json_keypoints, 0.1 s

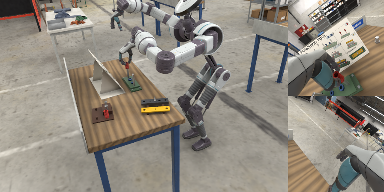R 592 -517 333, 1 1 -100, 31 -95 -1, 119, tips 21 -14 152, 30 130 154, 6 130 155. L 658 -72 169, 0 0 -100, -100 0 0, 20, tips 21 -37 153, 34 -78 154, 9 -77 154. Base. Camera 1108 1621 894, -27 -81 -52, -93 36 -8
{"right": {"points": [591.0, -518.3, 453.3, 569.9, -450.8, 334.0, 613.7, -582.8, 332.7], "thumb": [21.3, -13.6, 151.9], "index": [29.9, 129.6, 153.6], "middle": [5.8, 130.3, 154.5]}, "left": {"points": [657.6, -72.4, 288.9, 637.6, -72.2, 168.9, 677.9, -72.2, 168.9], "thumb": [21.3, -36.6, 152.8], "index": [34.1, -77.7, 154.4], "middle": [8.6, -77.1, 154.0]}, "base": [0.0, 0.0, 0.000]}

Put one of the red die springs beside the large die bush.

{"right": {"points": [590.9, -518.1, 453.3, 569.9, -450.7, 334.0, 613.7, -582.6, 332.7], "thumb": [21.2, -13.5, 151.9], "index": [30.0, 129.5, 153.6], "middle": [5.7, 130.2, 154.5]}, "left": {"points": [656.9, -71.5, 259.0, 644.2, -71.4, 139.0, 670.0, -71.4, 139.0], "thumb": [23.3, -52.5, 148.7], "index": [32.7, -69.2, 151.8], "middle": [8.3, -69.7, 151.2]}, "base": [-0.1, 0.0, 0.000]}
